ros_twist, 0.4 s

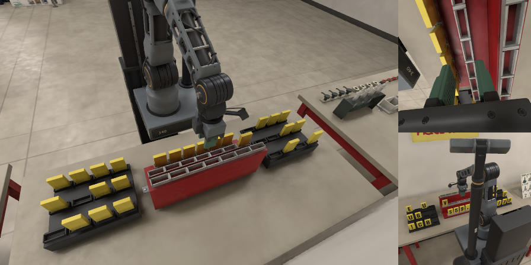R 407 38 185, 0 1 -100, 100 -4 0, 32. Base. Camera 730 -173 658, -57 32 -76, 42 91 6

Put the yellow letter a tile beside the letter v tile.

twist: {linear: {x: -0.015, y: -0.227, z: -0.037}, angular: {x: 0.00, y: 0.00, z: 0.00}}
gripper: {position: 0.032}
cmd_vel: {linear: {x: 0.000, y: 0.000}, angular: {z: 0.000}}
